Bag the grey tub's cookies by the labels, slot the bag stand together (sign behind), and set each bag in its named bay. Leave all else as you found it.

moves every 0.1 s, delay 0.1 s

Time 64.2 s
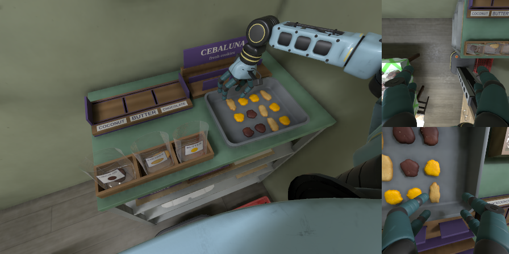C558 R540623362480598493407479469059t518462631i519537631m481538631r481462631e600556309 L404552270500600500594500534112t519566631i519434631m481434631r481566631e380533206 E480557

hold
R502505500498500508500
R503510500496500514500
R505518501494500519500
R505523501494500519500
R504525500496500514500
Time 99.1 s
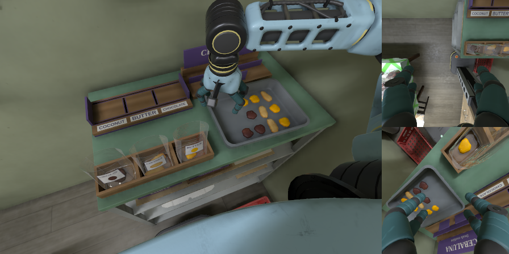C558 R526599332514598515409507541071t519456631i519544631m481544631r481456631e594542312 L404553270500600500594500534112t519566631i519434631m481434631r481566631e381533206 E480557

R528518507506523497500
R529521506506523497500
R529524504506524497500
R530527503506523497500
R530530501506523497500
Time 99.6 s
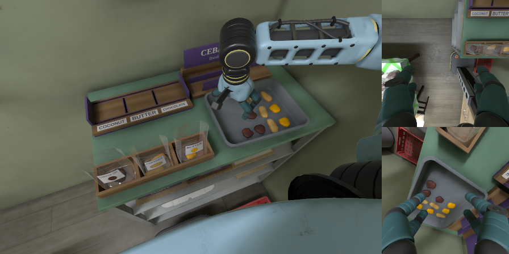C558 R538608335523596516428505569071t519456631i519544631m481544631r481456631e600546309 L404553270500600500594500534112t519566631i519434631m481434631r481566631e380533206 E480557

R530532500506523497500
R530533499506523498500
R527531499506521498500
R524527499505518498500
R516517499
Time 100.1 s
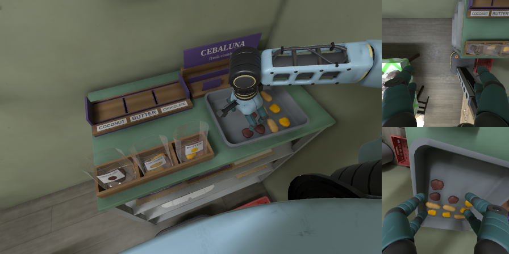C558 R549621335531594516453501588071t519456631i519544631m481544631r481456631e604552306 L404553270500600500594500534112t519566631i519434631m481434631r481566631e380533206 E480557

R509508499502506499500
R503502499
hold
hold
R505508502500501500500e501499499
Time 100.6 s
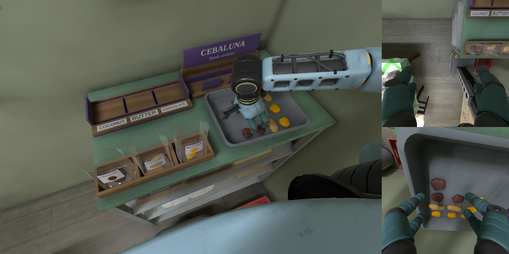C558 R552623335533593515457500590071t519456631i519544631m481544631r481456631e605552305 L404553270500600500594500534112t519566631i519434631m481434631r481566631e380533206 E480557

R510518504e501501499
R511526505500502500500
R509528504
R505526502
R503522500
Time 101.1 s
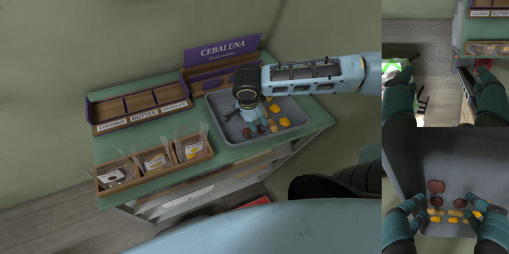C558 R555633337533593514459500591071t519456631i519544631m481544631r481456631e604554305 L404553270500600500594500534112t519566631i519434631m481434631r481566631e380533206 E480557

R501514499
hold
hold
Rt500506500i500494500m500494500r500506500
Rt500512500i500488500m500488500r500512500
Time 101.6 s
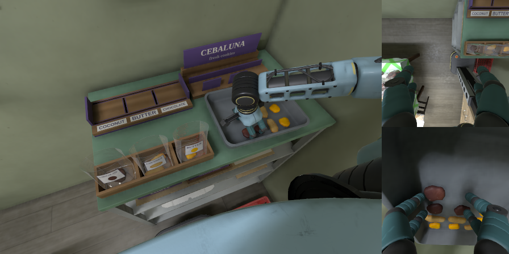C558 R555636337533593515459500591069t519457631i519543631m481543631r481457631e604555306 L404553270500600500594500534112t519566631i519434631m481434631r481566631e380533206 E480557

R501500499t500512500i500488500m500488500r500512500
Rt500512500i500488500m500488500r500512500
Rt500503500i500496500m500496500r500504500
Rt500503499i500495499m500495499r500505499
Rt500501500i500498500m500498500r500502500
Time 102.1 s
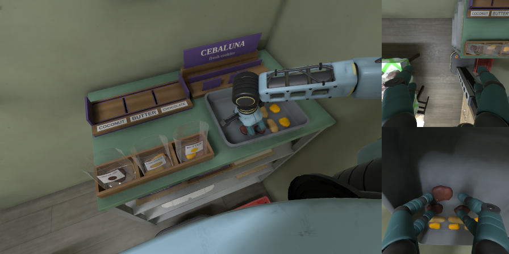C558 R555636337533593515459500591041t519472631i519529631m481529631r481471631e604555306 L404553270500600500594500534112t519566631i519434631m481434631r481566631e380533206 E480557

Rt500504499i500496499m500495499r500504499
Rt500502500i500498500m500498500r500502500
Rt500502500i500496500m500496500r500504500
R500500500t500502501r500502501
R500501500t500502500i500497500m500496500r500503500
R500502499t500504500i500497500m500496500r500504500
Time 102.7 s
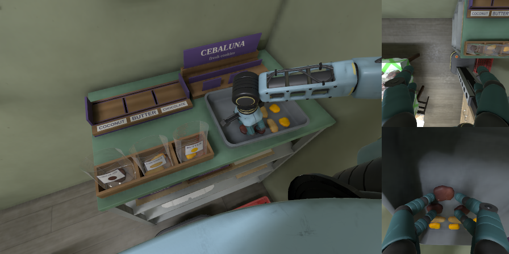C558 R555636337533593515459500591033t519475631i519524631m481524631r481475631e604555306 L404553270500600500594500534112t519566631i519434631m481434631r481566631e380533206 E480557

Rt500505500i500496500m500496500r500505500
Rm500496500
Rt501500500i500501500m500496500r500504500
Rt500499500m500496500r500504500
Rt500503499i500497499m500498499r500503499
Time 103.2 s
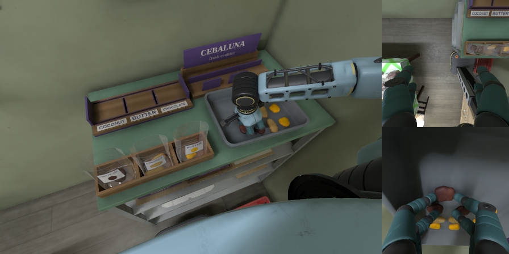C557 R555637337533593514459500591030t518477631i519523631m481518631r481481631e604555306 L404553270500600500594500534112t519566631i519434631m481434631r481566631e380533206 E480557

Rt500504499i500496499m500498499
R501500500
R501498500
R501495500
R500491499
R500486499
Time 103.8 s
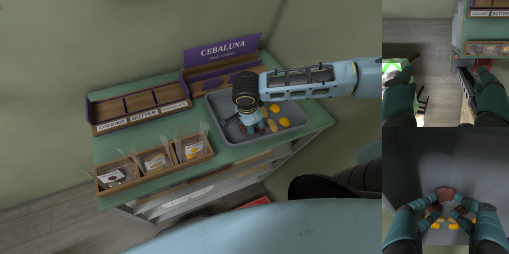C558 R555635337533593515459500591029t518478631i519523630m481517630r481483630e604555306 L404553270500600500594500534112t519566631i519434631m481434631r481566631e380533206 E480557

R500484499
R500488499
R501493499
hold
hold
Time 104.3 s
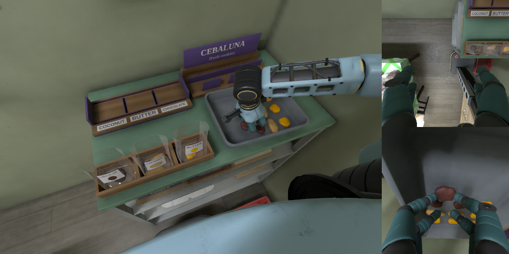C557 R555631337533593515459500591029t518478631i519523630m481517630r481483630e605554305 L404553270500600500594500534112t519566631i519434631m481434631r481566631e380533206 E480557

hold
R500488499
R499474499
R496458499500499501500
R491449497499497501500
R481444497498493501500e495481504
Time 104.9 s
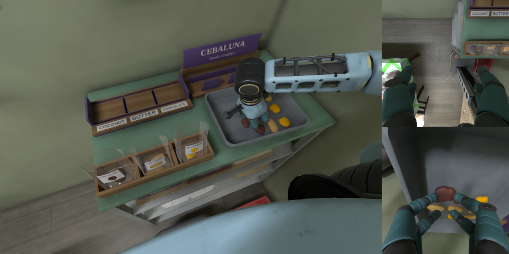C558 R555625337533593515459500591029t518478631i519523630m481517630r481483630e606553303 L404553270500600500594500534112t519566631i519434631m481434631r481566631e380533206 E480557

R470443495497489501500
R459446494496485501500
R451451492495482501500
R445459490495479501500
R442465486494477502500
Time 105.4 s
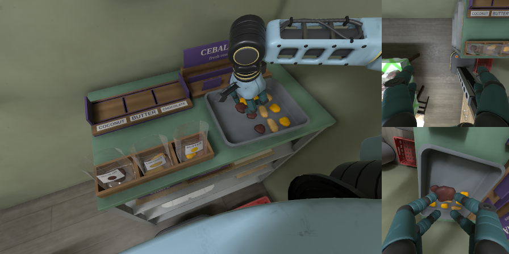C558 R540600335528595516443503582029t518478631i519523630m481517630r481483630e598542310 L404552270500600500594500534112t519566631i519434631m481434631r481566631e380533206 E480557

R440473483494477503500
R440479480494476503500e455484521
R440487477494477503500e452486519
R441492475494476503500e452488516
R441497473493476503500e451493514
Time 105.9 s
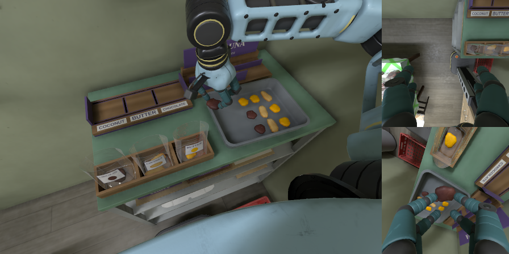C558 R516591328520597516419507559029t518478631i519523630m481517630r481483630e579536318 L404553270500600500594500534112t519566631i519434631m481434631r481566631e381533206 E480557

R442499472494476503500e452497512
R442501472494476503500e448498509
R442502471494477504500
R442502471493477504500
R442502471493476504500
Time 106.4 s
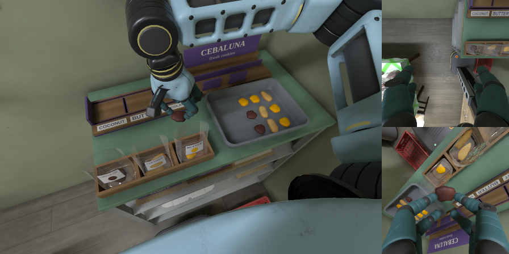C558 R494591318513598514405508532029t518478631i519523630m481517630r481483630e563535322 L404553270500600500594500534112t519566631i519434631m481434631r481566631e381533206 E480557

R442502472494476503500
R442502472494476503500e447505494
R442502472494476503500e449505491
R442502471494476504500e448506487
R442503471494477504500e448509484
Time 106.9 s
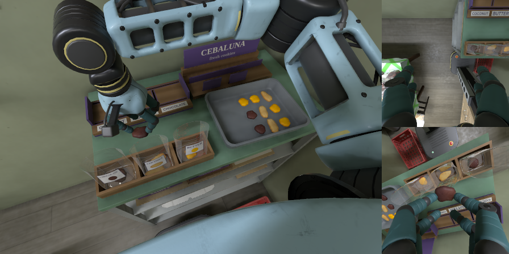C558 R470591307506600508400506498029t518478631i519523630m481517630r481483630e541536321 L404553270500600500594500534112t519566631i519434631m481434631r481566631e381533206 E480557

R444505473494477504500e451511482
R452513477495480504500e458514483
R463522481496484503500e468517486
R478528488e479517491
R490527493e489515496
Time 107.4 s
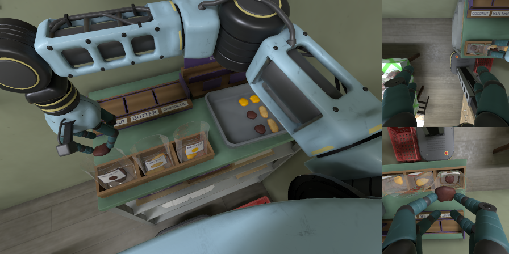C557 R448596297501600500406501467029t518478631i519523630m481517630r481483630e521542314 L404553270500600500594500534112t519566631i519434631m481434631r481566631e381533206 E480557

R497519498e496510499
R500510499500499501500e499505500
hold
hold
hold
